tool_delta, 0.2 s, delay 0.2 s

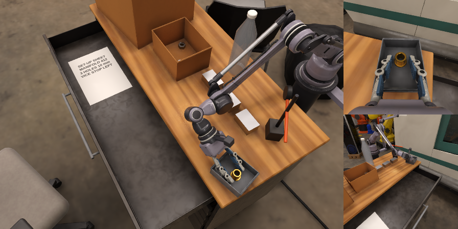R 201 880 318, 57 59 -58, -71 -1 -71, 43. Camera 1780, 0 85 52, 100 0 0

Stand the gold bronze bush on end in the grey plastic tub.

R508500493500500500505
